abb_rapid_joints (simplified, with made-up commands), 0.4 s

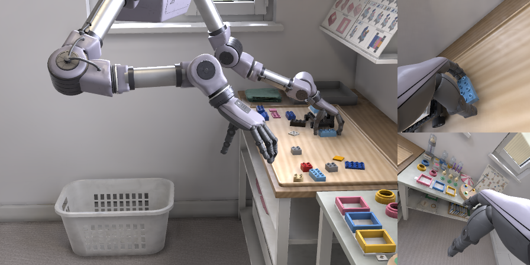R joints -24 51 126 27 -58 32, 397 -406 254, 0 0 -100, 100 0 0, 96, tips 15 -12 123, 26 105 124, 5 106 125, -16 106 122, -40 102 103. L joints 15 16 51 3 -32 21, 521 462 22, 0 0 -100, -92 -38 0, 77, tips 15 -1 124, 25 -92 126, 5 -92 125, -11 -40 66, -27 -38 59. Torso joints 736. Base. Camera 655 -1571 732, -29 89 -34, 95 31 -1
T_ROB_R: MoveAbsJ [-23.6,50.7,125.8,26.5,-58.4,32.1], v10, fine, tool0;
T_ROB_R: g_MoveTo 96.0;
T_ROB_R: Set_thumb [15.0,-12.1,123.1];
T_ROB_R: Set_index [25.9,105.4,124.4];
T_ROB_R: Set_middle [5.0,106.3,125.3];
T_ROB_R: Set_ring [-16.1,106.2,121.7];
T_ROB_R: Set_little [-39.7,102.0,103.2];
T_ROB_L: MoveAbsJ [15.1,15.7,51.4,2.6,-32.3,21.4], v10, fine, tool0;
T_ROB_L: g_MoveTo 76.6;
T_ROB_L: Set_thumb [15.2,-0.6,124.2];
T_ROB_L: Set_index [24.6,-92.2,125.6];
T_ROB_L: Set_middle [5.0,-92.3,125.3];
T_ROB_L: Set_ring [-11.3,-40.2,65.8];
T_ROB_L: Set_little [-27.1,-37.7,59.1];
Set_torso [735.7];
Set_base [0.0,0.0,0.0];

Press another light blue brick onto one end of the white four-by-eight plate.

T_ROB_R: MoveAbsJ [-23.5,50.6,125.8,26.5,-58.4,32.0], v10, fine, tool0;
T_ROB_L: MoveAbsJ [15.2,15.3,51.3,0.9,-32.5,23.5], v20, fine, tool0;
T_ROB_L: g_MoveTo 76.3;
T_ROB_L: Set_thumb [15.2,-0.5,124.2];
T_ROB_L: Set_index [24.6,-92.3,125.6];
T_ROB_L: Set_middle [5.0,-92.5,125.3];
T_ROB_L: Set_ring [-11.5,-40.2,65.9];
T_ROB_L: Set_little [-27.1,-37.7,59.2];
